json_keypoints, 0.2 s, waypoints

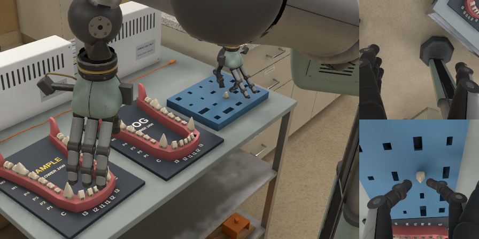R 267 -578 79, -1 0 -100, -86 50 0, 25, tips 0 -22 145, 23 102 130, 0 20 147, -23 101 131. L 425 316 403, 0 0 -100, 0 -100 0, 126, tips 0 76 145, 23 -74 147, 0 -74 147, -23 -74 147. Base. Camera 203 929 882, 13 -83 -54, -98 -18 5
{"right": {"points": [267.4, -577.9, 199.0, 286.0, -589.6, 79.0, 247.4, -567.1, 79.1], "thumb": [0.0, -22.0, 145.1], "index": [23.0, 102.3, 129.5], "middle": [0.0, 20.4, 147.0], "ring": [-23.0, 100.9, 130.8]}, "left": {"points": [424.9, 316.3, 522.8, 424.7, 243.4, 402.8, 424.6, 389.5, 402.9], "thumb": [0.0, 75.7, 144.9], "index": [23.0, -74.0, 146.6], "middle": [0.0, -74.0, 146.6], "ring": [-23.0, -74.0, 146.6]}, "base": [0.0, 0.0, 0.000]}

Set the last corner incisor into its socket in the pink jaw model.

{"right": {"points": [268.1, -576.3, 199.1, 286.8, -588.1, 79.0, 248.1, -565.5, 79.1], "thumb": [0.0, -22.1, 145.1], "index": [23.0, 102.3, 129.7], "middle": [0.0, 20.6, 146.9], "ring": [-23.0, 103.2, 128.5]}, "left": {"points": [424.8, 316.4, 522.8, 424.7, 243.4, 402.7, 424.6, 389.5, 402.8]}, "base": [0.0, -0.1, 0.000]}
